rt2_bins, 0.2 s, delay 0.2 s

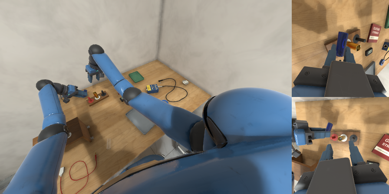R 740 54 981, 23 38 -90, 41 -87 -27, 46. L 749 174 864, 16 -55 -82, -22 -83 52, 24. Base. Camera 99 -34 1437, 56 -28 -78, -45 -89 0

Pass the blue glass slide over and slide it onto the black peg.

0 130 129 136 135 131 128 131 127 116 141 111 95 99 255 128 128 128
